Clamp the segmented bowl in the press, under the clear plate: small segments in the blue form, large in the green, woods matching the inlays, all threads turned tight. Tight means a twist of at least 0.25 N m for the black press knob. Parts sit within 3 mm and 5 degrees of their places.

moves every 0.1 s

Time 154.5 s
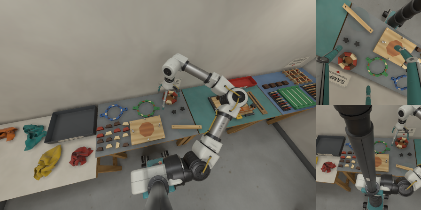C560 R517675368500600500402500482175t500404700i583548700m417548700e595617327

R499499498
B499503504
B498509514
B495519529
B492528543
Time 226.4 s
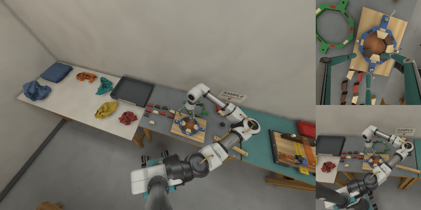C560 R563722353504600492444496417085t500452700i542525700m458525699e627656303

R438483494501493501500
R426493493502491501500
R420498492502491502500
R418501492502490502500
R418506491502490503500e449501546
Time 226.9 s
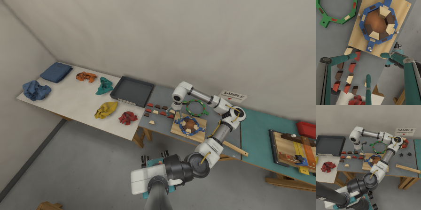C560 R533718351503600495455497411085t500452700i542525700m458525699e612655322

R418518491502490502500
R419532492502491502500
R420545492502491502500
R423553492502491503500
R433556492502492503500
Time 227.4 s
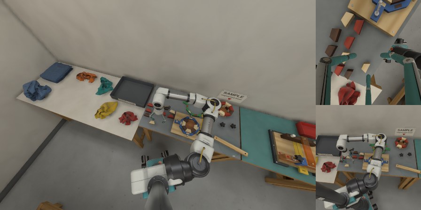C560 R499733349502600498468499405085t500452700i542525700m458525699e586661341

R447554493502494502500
R467543496502496501500
R483531497
R494517499
hold
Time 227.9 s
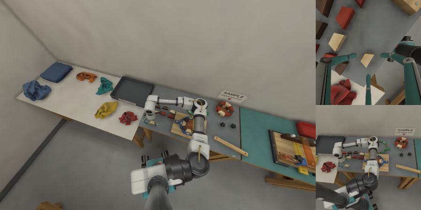C560 R485751347501600500474500404085t500452700i542525700m458525699e573671344

hold
R500500499
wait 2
R499499499
hold
R499503499t500506500i495497500m505497500
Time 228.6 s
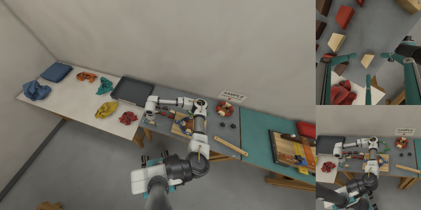C560 R485752348500600500474500404085t500452700i542525700m458524699e573672344

R499512498t500511500i490494500m510494500
R499515498t500512500i490494500m510494500
R499511498t500512500i490494500m510494500
Rt500512500i490494500m510494500
Rt500512500i490494500m510494500
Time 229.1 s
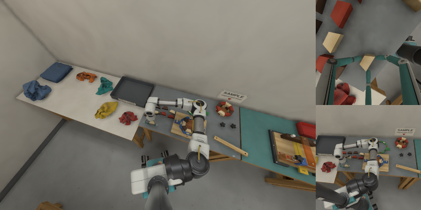C560 R485756347500600500474500404048t500471700i527516700m473515699e573674344

Rt500512500i489494500m510494500
Rt500501500i495497500m508495500
Ri495496500m498500500
Rt500505498i497496499m502497499
R501497499500498500500t500513497i492494497m507495498
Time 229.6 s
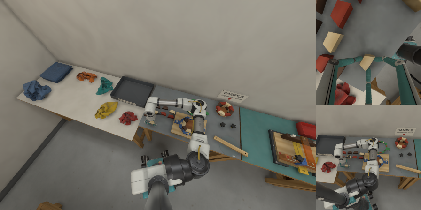C560 R485756347500600500474500404038t500473700i520513700m478513699e573674344

R504494499500495500500t500517496i485490494m516490495
R515483500500485500500t500518495i483488493m517488494e519486497
R531467501500471500500i487487495m512488495
R547451501500456500500i494487497m505488497
R560438501500445500500i497486497m503488497
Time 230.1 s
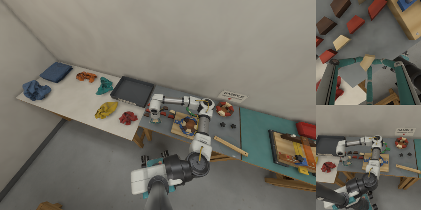C560 R497744348500600500511500401026t500475700i510512697m488512697e583667342

R568434500500438500500
R571435500500434500500i498486498m502487498
R571447500500432499500
R571463501500432499500i499486498m501487498
R570479501500433499500e555491448
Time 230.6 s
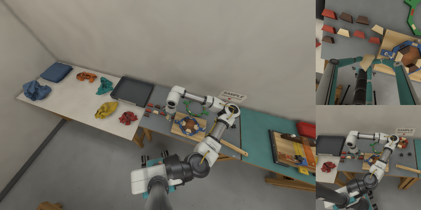C560 R527722349499600501588501453026t500474700i511511698m487511698e610655325

R570490502500434499500
R569496501500434499500t500519495i500486498m500487498
R568499501500435499500
R567502501500435499500
R567509501500436499500
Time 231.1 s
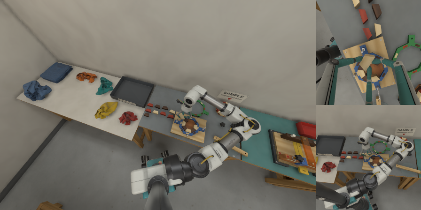C560 R556721350499600500589501545027t500474700i511511698m487511698e628655302

R566519501500437499500
R560533501500443499500
R550543501500452499500t500520494i501486498m499487498
R534545500500467499500
R519538499501480499500
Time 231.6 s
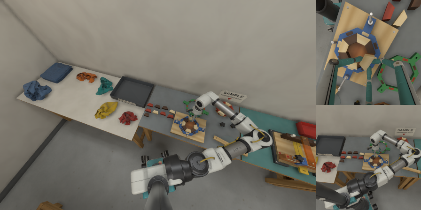C560 R578737351500600499538501593027t500473700i511511698m487510698e636657284

R507524499
R502512499
R499503499500499500500
R499500499
hold
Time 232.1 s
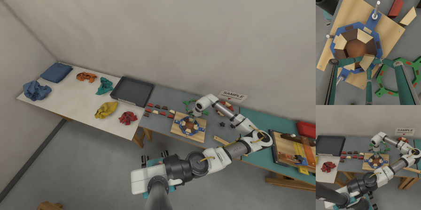C560 R580741351500600500533500594027t500473700i511511698m487510698e636657283

hold
R498500500499500500500
R498502501498499501500
R498507502497499502500
R499511502496499502500
R499514501
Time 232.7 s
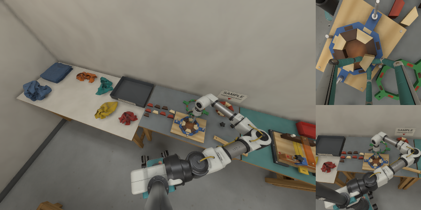C560 R579744351498600497532504595027t500473700i511511698m487510698e635658285

R499514501
R499511502
R498506503
R498502504
R498500504
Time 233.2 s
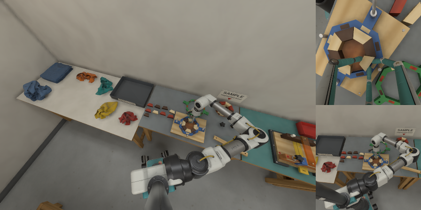C560 R579748353498600495532505595027t500473700i511511698m487510698e634659287

R498500502
R499501501
hold
R499500499
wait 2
Rt500511497i500494499m500494499
R499499499t500499500i500499500m501500500
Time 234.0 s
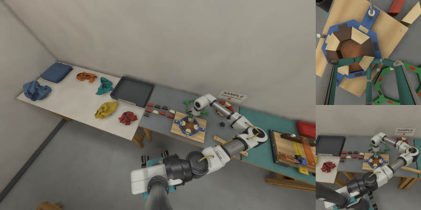C560 R579749354498600495532505595027t500472700i511510697m487510697e634659288

Ri501500500m499500500
R499497499t500499500i502501500m498501500
R499494499t500499500i503501500m497501500
R499488499t500498500i504501500m496501500
R499473499t500494499i512505501m489504501
R496458499500502500500t500495500i512504502
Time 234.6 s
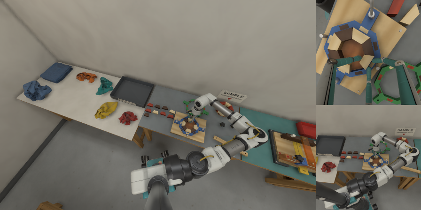C560 R579745354498600495532505595037t500468700i517513698m482512698e634659288

R487444501500510499500t500499500i510503502m491504502
R474440502500521499500t500503500i505501501
R454448505500536498500e487492531
R438462506500550497500m499500500e479491545
R427478508499559497500i501500500
